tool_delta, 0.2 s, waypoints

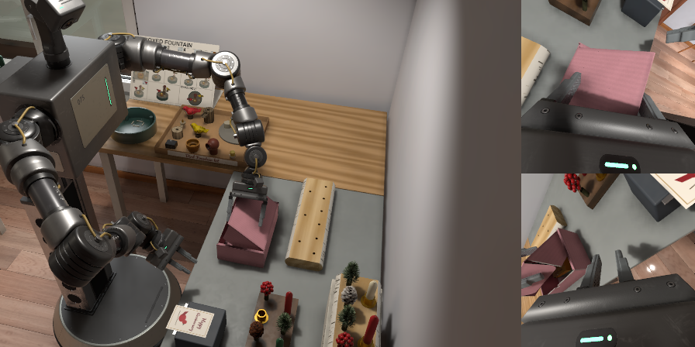R -186 1125 868, 69 72 -4, -50 43 -75, 26. L -25 1101 1032, -14 77 -62, -99 -14 5, 93. Base. Camera 1229, 2 66 75, 100 -2 0

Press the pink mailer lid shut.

R508525494505496512500 L494502506507501504499 B500500500
